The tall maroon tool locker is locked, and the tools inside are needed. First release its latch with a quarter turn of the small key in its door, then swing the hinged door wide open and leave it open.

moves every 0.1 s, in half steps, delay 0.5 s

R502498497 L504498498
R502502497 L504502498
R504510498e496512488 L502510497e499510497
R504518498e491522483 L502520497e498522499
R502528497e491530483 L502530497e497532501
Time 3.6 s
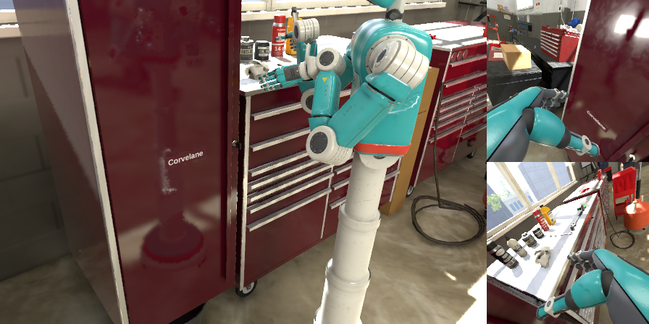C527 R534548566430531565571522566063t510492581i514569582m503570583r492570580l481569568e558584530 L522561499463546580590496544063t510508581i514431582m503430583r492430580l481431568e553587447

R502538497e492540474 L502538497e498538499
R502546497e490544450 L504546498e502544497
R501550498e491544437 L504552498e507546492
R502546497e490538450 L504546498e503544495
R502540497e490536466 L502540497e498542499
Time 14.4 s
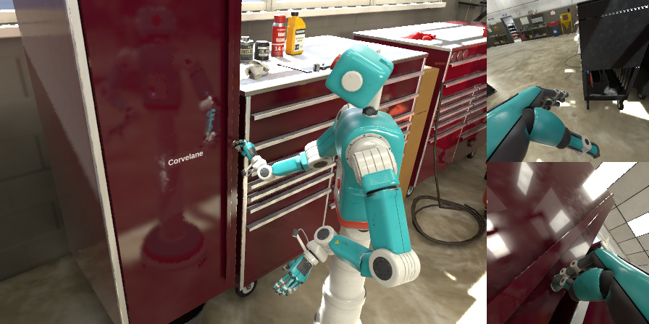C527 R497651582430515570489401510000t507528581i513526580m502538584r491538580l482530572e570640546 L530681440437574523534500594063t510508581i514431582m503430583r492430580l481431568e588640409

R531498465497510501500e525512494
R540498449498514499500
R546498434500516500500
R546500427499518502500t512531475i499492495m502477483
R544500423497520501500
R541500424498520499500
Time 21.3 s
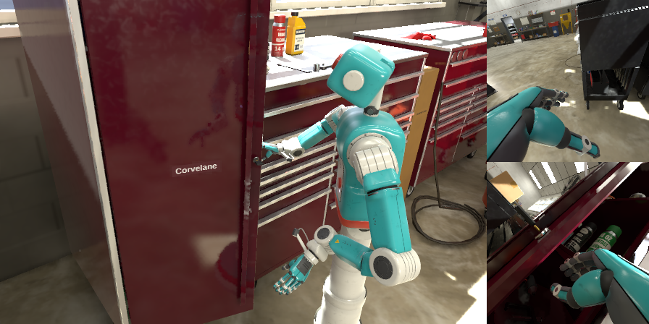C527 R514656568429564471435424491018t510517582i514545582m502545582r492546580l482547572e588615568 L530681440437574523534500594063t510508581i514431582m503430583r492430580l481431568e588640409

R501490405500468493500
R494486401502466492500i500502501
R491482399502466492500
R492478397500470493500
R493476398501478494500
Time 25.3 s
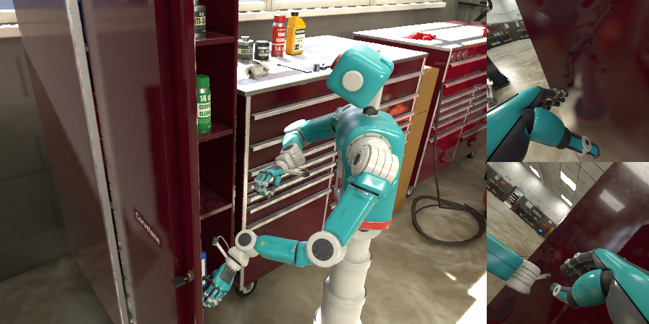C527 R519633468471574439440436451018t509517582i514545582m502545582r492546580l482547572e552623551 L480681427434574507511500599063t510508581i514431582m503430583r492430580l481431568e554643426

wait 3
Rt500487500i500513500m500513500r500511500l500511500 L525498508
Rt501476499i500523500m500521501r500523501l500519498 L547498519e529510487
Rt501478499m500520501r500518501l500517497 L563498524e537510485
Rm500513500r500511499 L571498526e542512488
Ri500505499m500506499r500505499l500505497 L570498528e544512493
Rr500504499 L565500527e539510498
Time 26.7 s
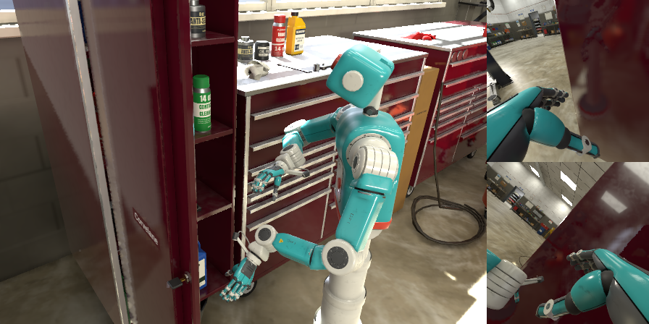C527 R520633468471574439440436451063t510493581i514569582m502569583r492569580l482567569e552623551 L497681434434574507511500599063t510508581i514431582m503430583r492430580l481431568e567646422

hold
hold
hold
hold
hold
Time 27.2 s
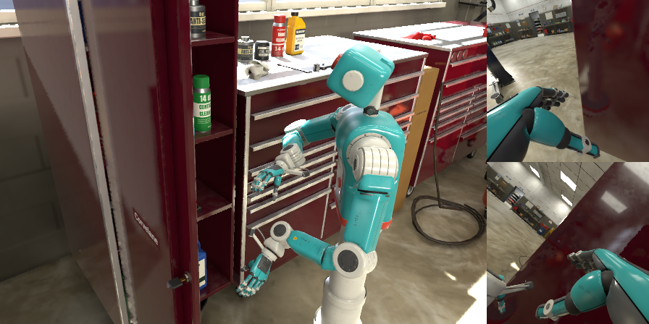C527 R519633469471574439440436451063t510493581i514569582m502570583r492570580l482567568e552623551 L504681437434574508511500599063t510508581i514431582m503430583r492430580l481431568e570647421

hold
hold
hold
hold
hold
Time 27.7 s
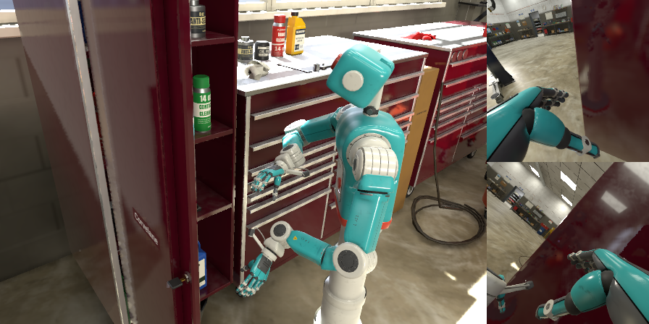C527 R519633469471574439440437451063t510493581i514569582m502570583r492570580l481568568e552623551 L504681437434574508511500599063t510508581i514431582m503430583r492430580l481431568e570647421

hold
hold
hold
hold
hold
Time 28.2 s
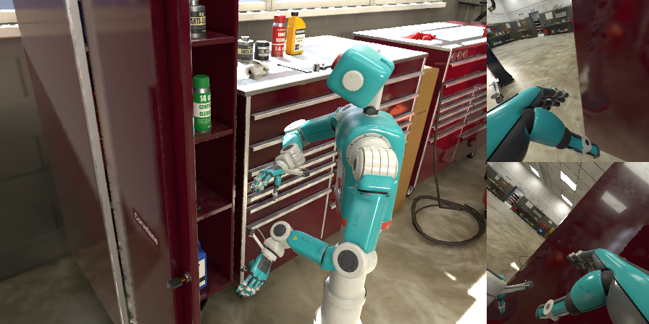C527 R519633469471574439440437451063t510493581i514569582m502570583r492570580l481568568e552623551 L504681437434574508511500599063t510508581i514431582m503430583r492430580l481431568e570647421

done
